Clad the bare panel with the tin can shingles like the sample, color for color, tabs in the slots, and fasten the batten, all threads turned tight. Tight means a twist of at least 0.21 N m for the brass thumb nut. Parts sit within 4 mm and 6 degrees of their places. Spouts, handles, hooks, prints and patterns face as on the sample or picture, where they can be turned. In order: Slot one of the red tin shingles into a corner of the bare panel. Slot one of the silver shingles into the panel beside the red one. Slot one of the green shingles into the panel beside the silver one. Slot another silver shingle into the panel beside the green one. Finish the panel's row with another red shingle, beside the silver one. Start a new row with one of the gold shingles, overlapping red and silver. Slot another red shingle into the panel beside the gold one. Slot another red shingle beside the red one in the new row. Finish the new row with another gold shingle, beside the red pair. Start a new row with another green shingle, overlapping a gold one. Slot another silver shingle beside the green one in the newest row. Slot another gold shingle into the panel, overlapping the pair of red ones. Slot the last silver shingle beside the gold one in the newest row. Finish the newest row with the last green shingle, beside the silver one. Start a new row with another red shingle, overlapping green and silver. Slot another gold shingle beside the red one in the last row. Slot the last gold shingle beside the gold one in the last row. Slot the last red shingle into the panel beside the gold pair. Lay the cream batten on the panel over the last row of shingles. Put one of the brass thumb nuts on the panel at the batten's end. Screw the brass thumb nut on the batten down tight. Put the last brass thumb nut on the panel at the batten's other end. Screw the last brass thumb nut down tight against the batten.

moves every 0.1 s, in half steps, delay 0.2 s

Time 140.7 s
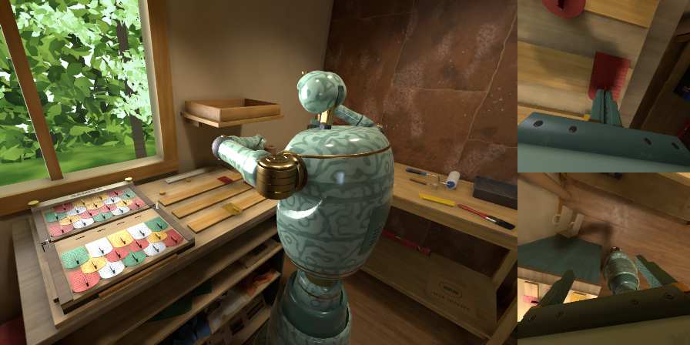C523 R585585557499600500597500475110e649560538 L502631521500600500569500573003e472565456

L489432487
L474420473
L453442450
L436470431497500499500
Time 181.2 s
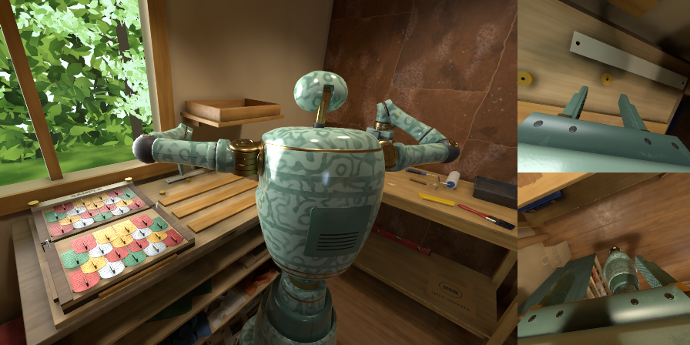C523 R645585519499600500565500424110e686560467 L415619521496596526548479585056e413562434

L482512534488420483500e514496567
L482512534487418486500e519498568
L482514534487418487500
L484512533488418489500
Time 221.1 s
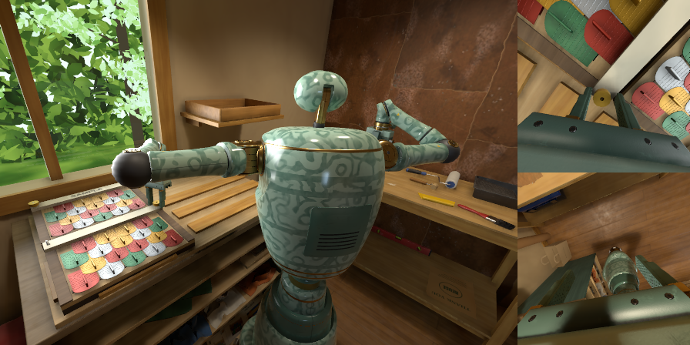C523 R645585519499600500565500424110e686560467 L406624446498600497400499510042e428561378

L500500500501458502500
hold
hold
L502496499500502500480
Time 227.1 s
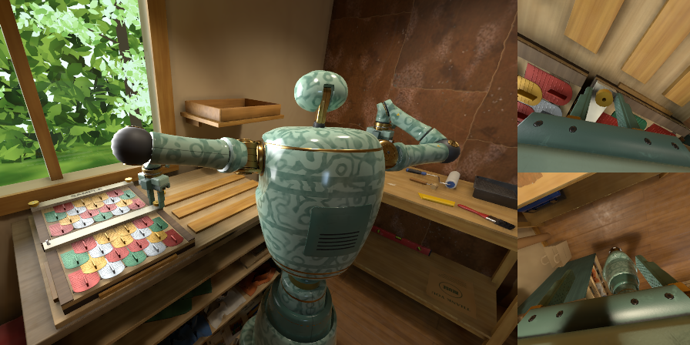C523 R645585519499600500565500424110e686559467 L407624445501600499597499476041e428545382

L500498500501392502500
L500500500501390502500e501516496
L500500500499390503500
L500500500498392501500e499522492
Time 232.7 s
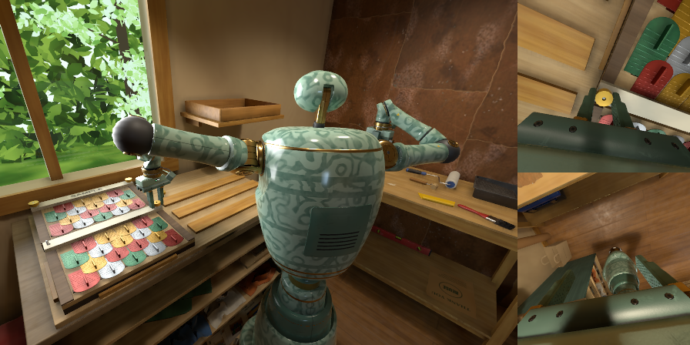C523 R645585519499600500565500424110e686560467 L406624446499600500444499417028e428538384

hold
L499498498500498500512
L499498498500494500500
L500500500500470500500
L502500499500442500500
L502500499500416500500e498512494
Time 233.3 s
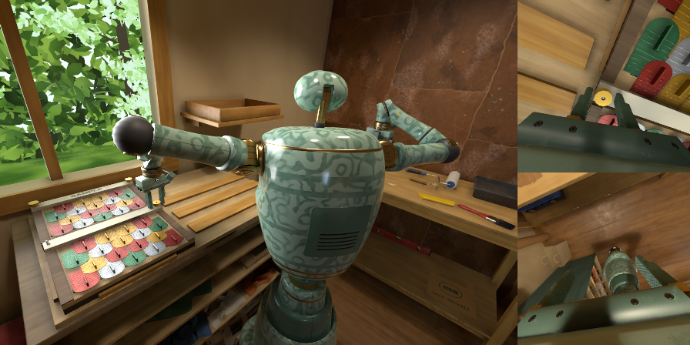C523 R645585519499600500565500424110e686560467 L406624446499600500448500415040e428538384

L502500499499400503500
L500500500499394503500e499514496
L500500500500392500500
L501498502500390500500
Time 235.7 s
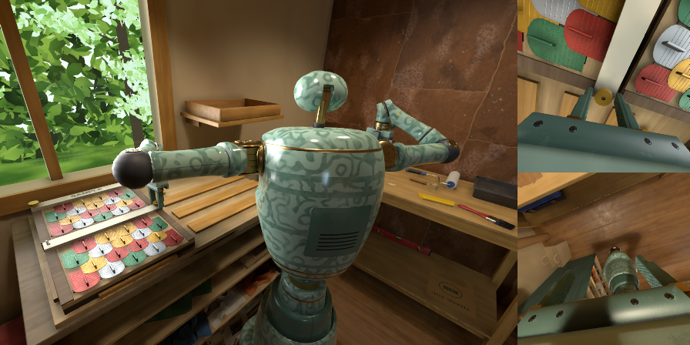C523 R645585519499600500565500424110e686560467 L407624446500600501408500540040e429559378

L502500499500430500500e500516500
L500500500500460500500
L500498500500486500500
hold
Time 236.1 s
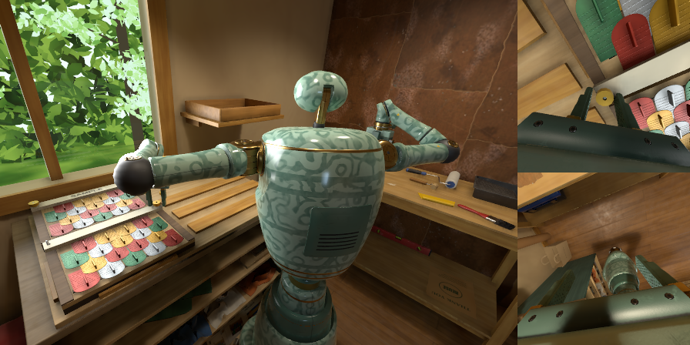C523 R645585519499600500565500424110e686560467 L407624446499600501402500479040e429562377

hold
L499500498500502500482
L499502498500508500500
L502502499500532500500
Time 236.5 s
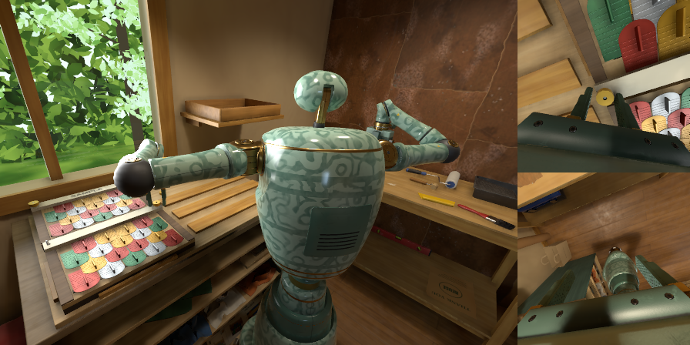C523 R645585519499600500565500424110e686560467 L407624446499600501403500477039e429562377

L502502499500560500500
L502502499499586498500e499486503
L499502498499606498490
L499502498499614498500e499480503
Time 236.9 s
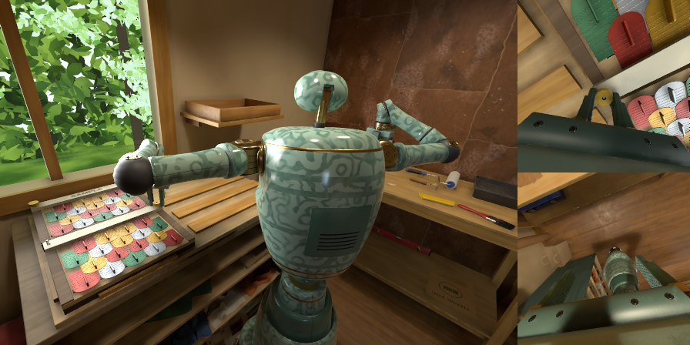C523 R645585519499600500565500424110e686560467 L407624446499600501400499509028e429559378

L497502499499616498500
L497502499499616498500e498480505
L496502499500616500500
L496502499500618500500
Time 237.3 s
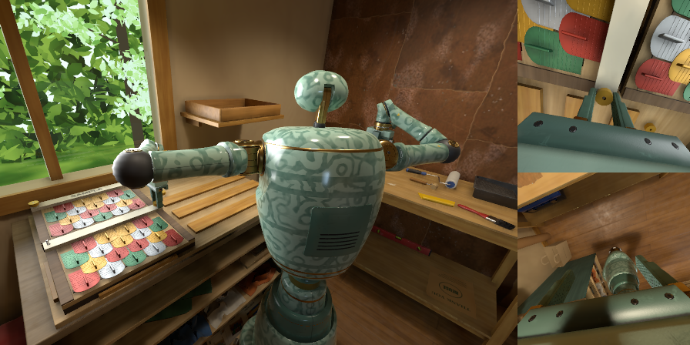C523 R645585519499600500565501424110e686559467 L407624446500600501441500581028e428555378

L496502499499610498500e498484507
L494502502499584498500
L494502502500556500500
L494502502503542501500
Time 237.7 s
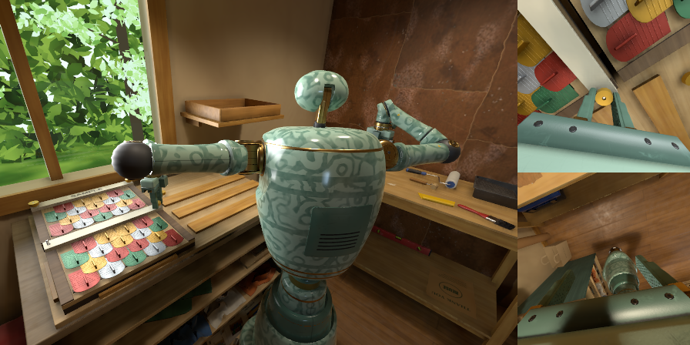C523 R645585519499600500565500424110e686560467 L408624446501600500520500598028e428551379

L494502502503538501500
L495502504502540499500
L495502504502546499500e498502501
L495502504502572499500
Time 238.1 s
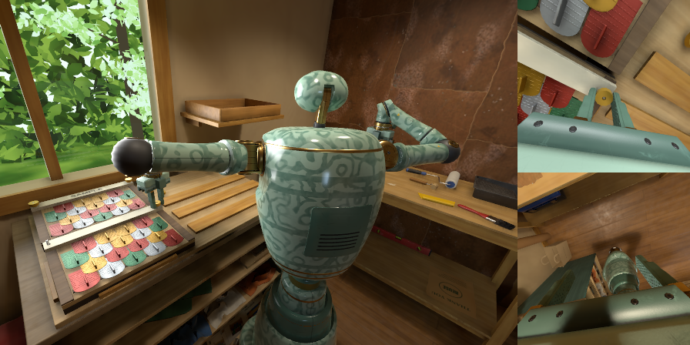C523 R645585519499600500565501424110e686560467 L407624445501600500551500586028e428549380

L495502504502600499500
L495502504502612499500e499486504
L495502504502610499500
L498502505502584499500
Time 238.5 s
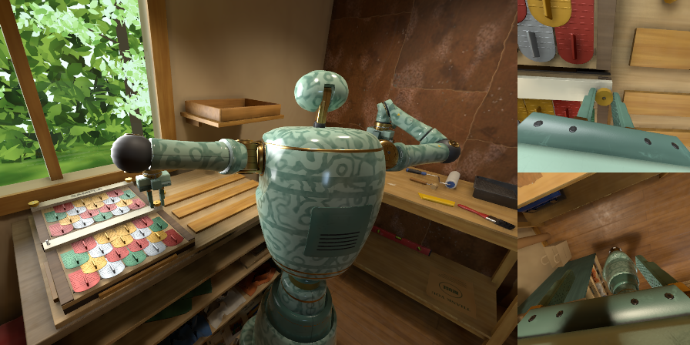C523 R645585519499600500565501424110e686559467 L407624445501600499591500542028e428547381

L498502505501556497500
L499502504501542497500
L499502504502538499500e500502500
L499502504502538499500
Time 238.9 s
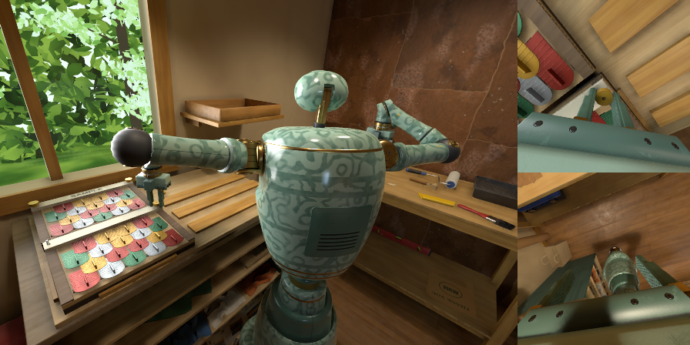C523 R645585519499600500565501424110e686559467 L407624445500600498599500486028e428544382

L499502504502546499500
L499502504501572497500
L499502504501600497500e499492504
L499502503501614497500
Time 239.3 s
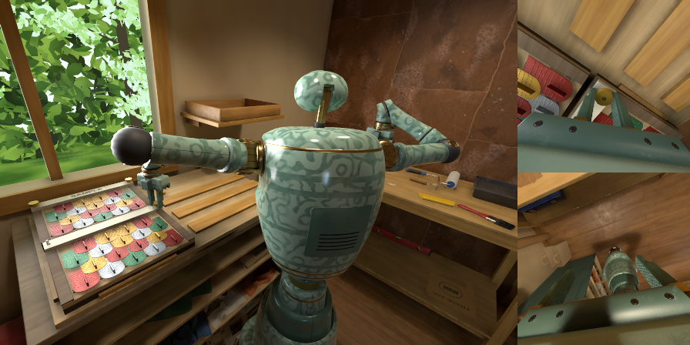C523 R645585519499600500565501424110e686560467 L407624445500600499588500453028e428543383

L501502502501618497500e499490504
L501502502499616498500
L501502502499612498500e498490507
L500502500499596498500
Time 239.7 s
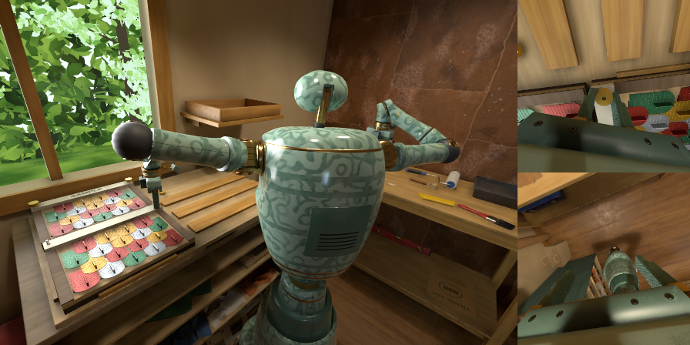C523 R645585519499600500565500424110e686559467 L406624446499600500523500403028e428540384

L502502499499574498500
L501502497499540498500
L501502497499514498500
hold
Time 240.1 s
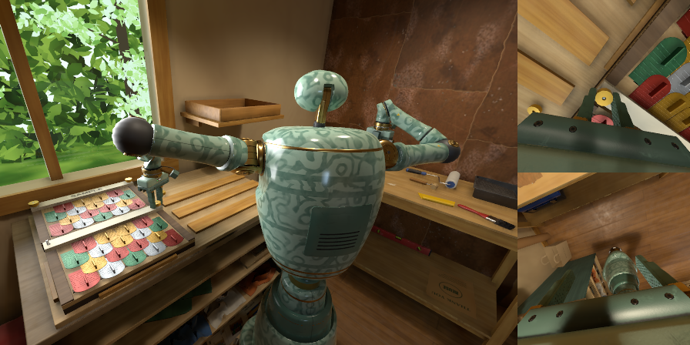C523 R645585519499600500565500424110e686559467 L406624446499600500460500408028e428538384

hold
L501502497500498500512
L501502497500494500500
L499500498500470500500e499508498
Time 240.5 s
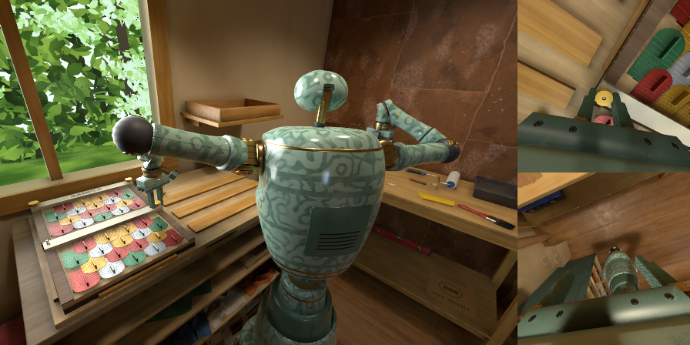C523 R645585519499600500565500424110e686559467 L406624446499600500458500409037e428538384

L499500498500440500500
L500500500500414500500
L500500500498398501500e497514497
L499500498498390501500
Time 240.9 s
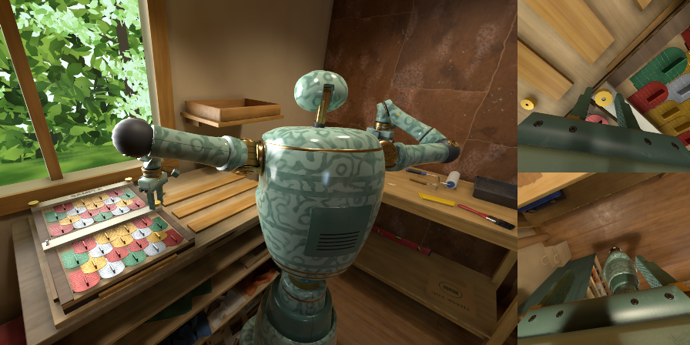C523 R645585519499600500565500424110e686559467 L407624446499600500498500400040e428539384

L501500497500388500500
L502500499501388502500e500514494
L502500499501388502500
L500500500501390502500e500516494
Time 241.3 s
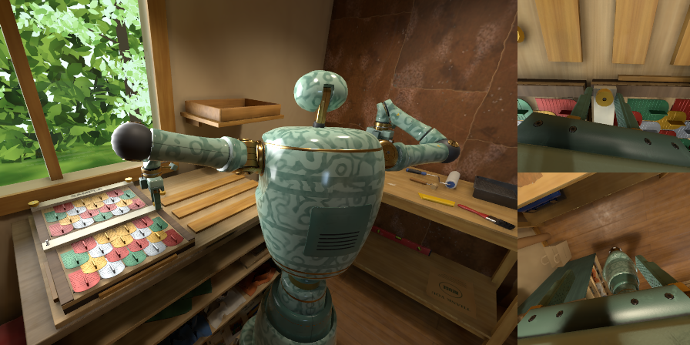C523 R645585519499600500565500424110e686559467 L407624446500600499574499433040e428543383

L502500499498388501500
L502500499498390501500e500516494
L500500500500388500500
L500500500501388502500
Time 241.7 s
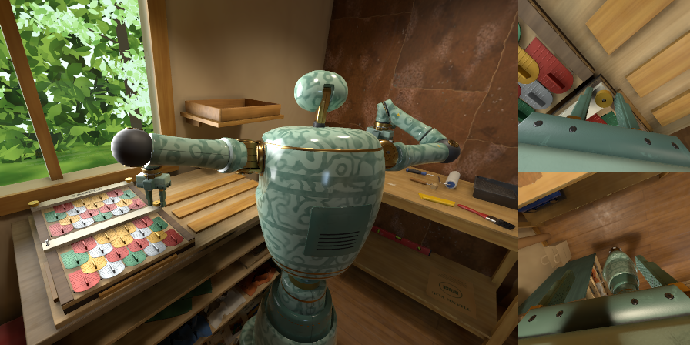C523 R645585519499600500565500424110e686560467 L407624446501600499599499511040e428546382

L501500497499388503500e500518494
L501500497498390501500
L500500500500388500500
L501500502501388502500e502520493
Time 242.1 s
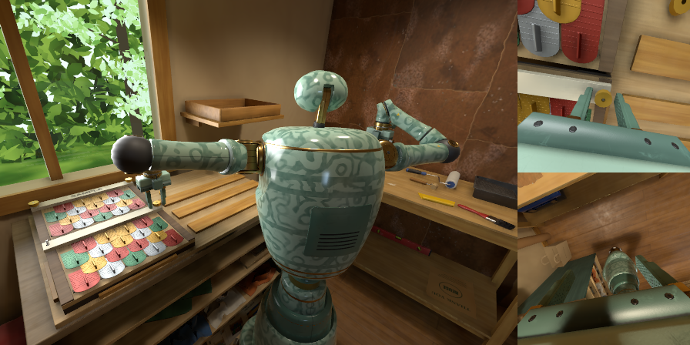C523 R645585519499600500565500424110e686559467 L407624446501600500557500582040e428549380

L500500500499388503500
L500500500500390500500
L500500500500390500500e502522493
L500500500499388503500
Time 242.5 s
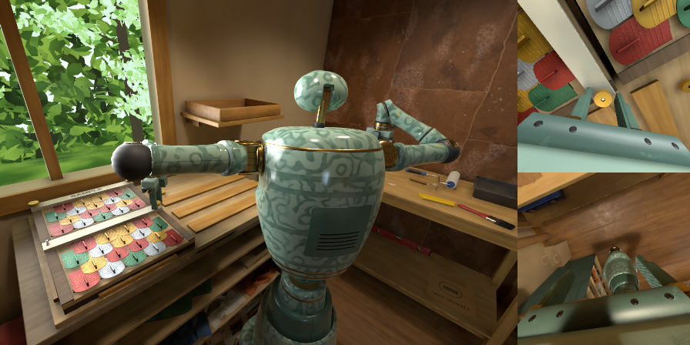C523 R645585519499600500565500424110e686560467 L407624446501600501475499597040e428553379

L502500499499388503500
L502500499500388500500e501522496
L500500500500392500500
L500500500501408502500
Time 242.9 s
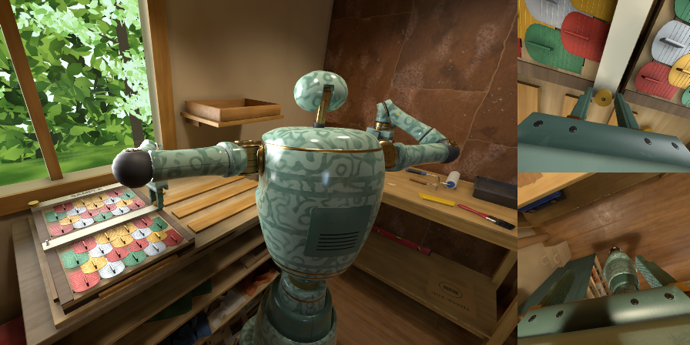C523 R645585519499600500565500424110e686559467 L407624446500600501410500544040e429558378

L500500500501428502500e502518499
L500500500500460500500
hold
L500500500500498500500
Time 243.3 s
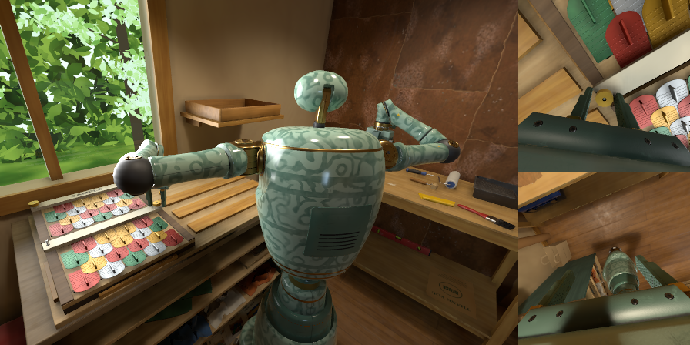C523 R645585519499600500565500424110e686560467 L407624446499600501400499492040e429561377

hold
hold
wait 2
L500500500500502500482
L500500500500508500500
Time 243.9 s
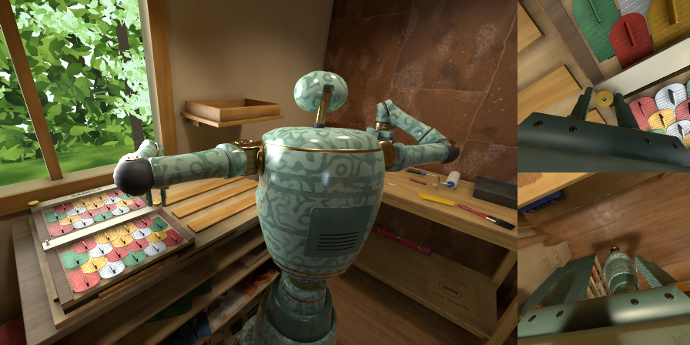C523 R645585519499600500565500424110e686560467 L407624446499600501400499491040e429561377

L500500500500530500500
L502500499500558500500
L500500500499586498500e498486501
L500500500499606498500
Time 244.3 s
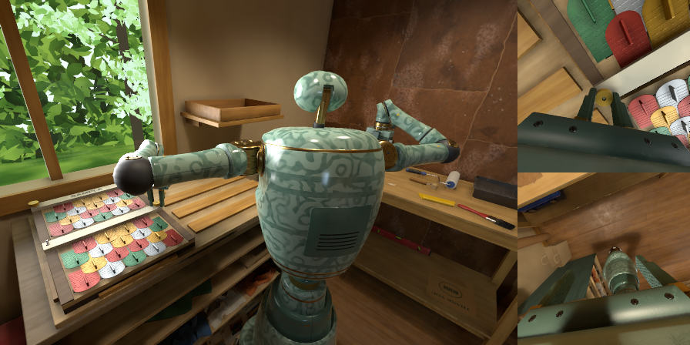C523 R645585519499600500565500424110e686560467 L407624446499600501400499508028e429559378

L500500500502614499490
L497500499501616497500e501480502
L497500499499614498500
L496500499500614500500e498480507
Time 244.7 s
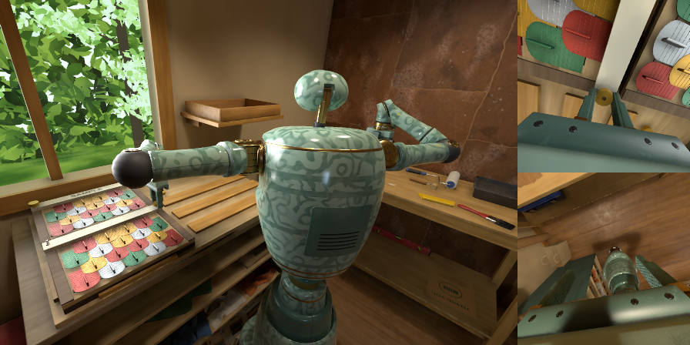C523 R645585519499600500565500424110e686559467 L407624446500600501437499577027e428555378

L496500501500616500504
L496500501500610500500e498484507
L496500501499584498500
L496500501502554499500
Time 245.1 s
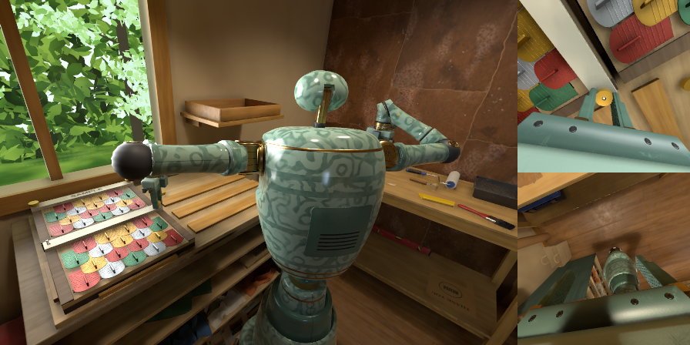C523 R645585519499600500565501424110e686560467 L407624446500600500518500598027e428550379

L497500503502540499500
L497500503500538500500
L497500503500538500500e498500501
L497500503502544499500
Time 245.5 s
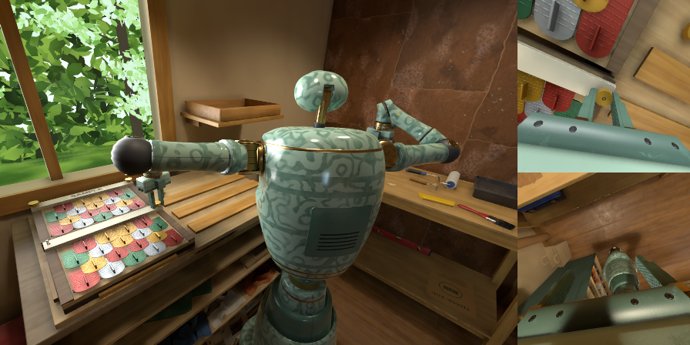C523 R645585519499600500565501424110e686560467 L407624446501600500557500582027e428548380

L497500503502572499500
L497500503502594499500e498490507
L497500503501578497500
L498500505501554497500
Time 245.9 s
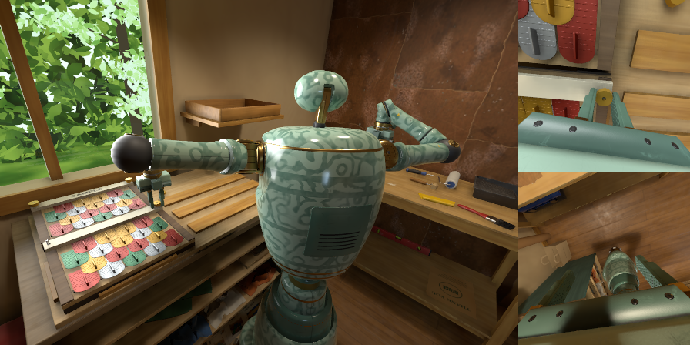C523 R645585519499600500565501424110e686559467 L407624445500600499588500547027e428547381

L498502505502542499500
L498502505502538499500
L499502504502538499500
L499502504502544499500e499500503
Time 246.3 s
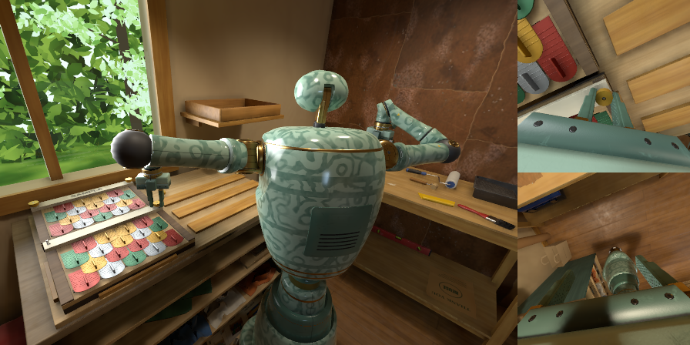C523 R645585519499600500565501424110e686559467 L407624445500600499600500507027e428545382

L499502504501570497500
L499502504501600497500e499494504
L499502504501612497500
L499502504501610497500
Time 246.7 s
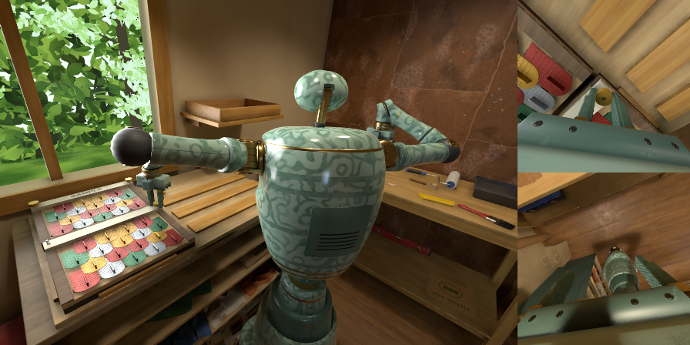C523 R645585519499600500565501424110e686559467 L407624445500600499593500462027e428543382

L501502502499582498500e498494505
L501502502499554498500
L501502502499542498500
L501502502499538498500
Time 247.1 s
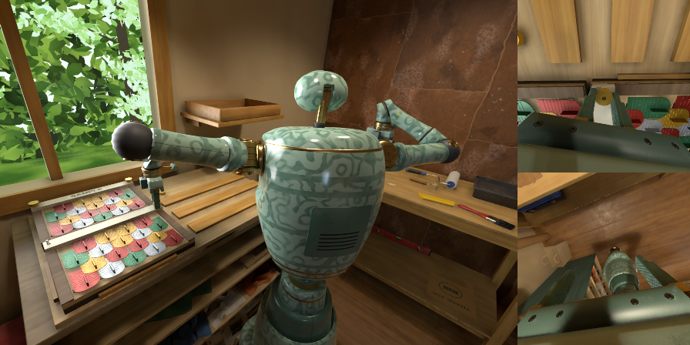C523 R645585519499600500565500424110e686559467 L406624446499600499546500411027e428541383

L501502502499538498500
L503502501499542498500
L502502499499570498500e499498504
L502502499499596498500
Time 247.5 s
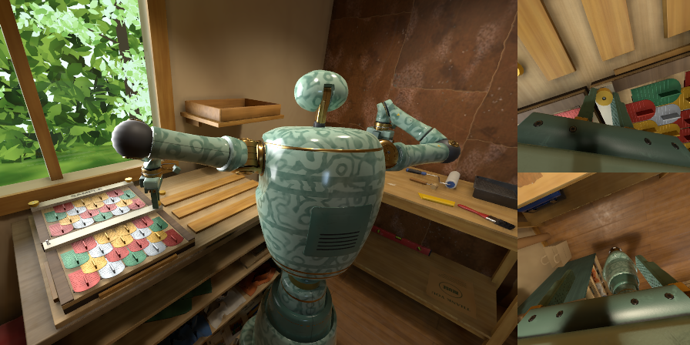C523 R645585519499600500565500424110e686559467 L406624446499600500517500401027e428540384

L502502499499592498500
L501502497499572498500e499496504
L501502497499542498500
hold
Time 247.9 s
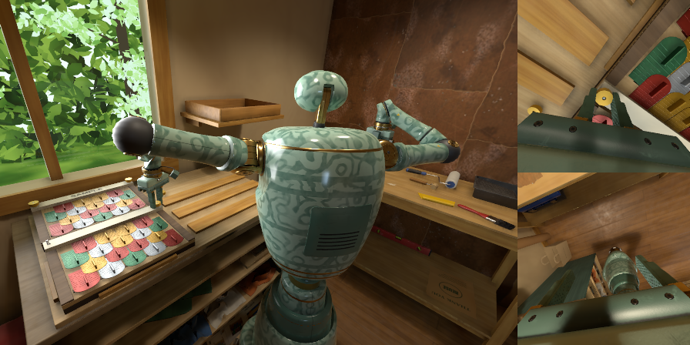C523 R645585519499600500565500424110e686559467 L406624446498600500454499411027e428538384

hold
hold
L499500498500500500500
hold
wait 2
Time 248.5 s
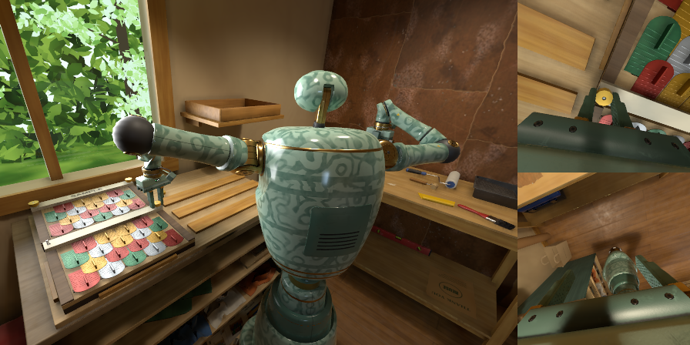C523 R645585519499600500565500424110e686559467 L406624446499600500444499417027e428538384

L500500500500500500500
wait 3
L499500498500498500514
L501502496499492498500
L501502496499468498500
L499502498500440500500
L500502500498414501500e498510494
